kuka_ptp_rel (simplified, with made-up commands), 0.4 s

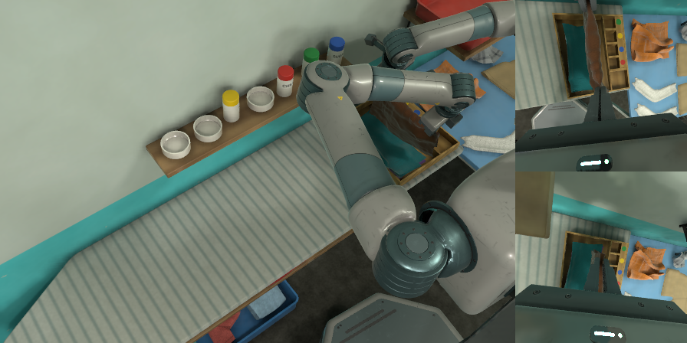R joints 89 36 -100 110 69 -90 67, 624 -215 180, 24 -23 -94, 11 -96 26, 9. L joints 89 -10 -100 106 -113 76 -51, 433 -237 180, 23 -23 -95, 11 -96 26, 2. Torso joints 759. Base. Camera -123 665 1312, 49 -29 -82, -50 -87 2

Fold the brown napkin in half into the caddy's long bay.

R: PTP_REL {A1 -0.75, A2 0.91, A3 -0.82, A4 -2.75, A5 -1.58, A6 0.83, A7 -3.25}
R: GRIP(4.5)
L: PTP_REL {A1 -1.56, A2 -1.29, A3 -0.57, A4 -4.60, A5 -1.57, A6 -2.51, A7 -2.20}
L: GRIP(5.1)
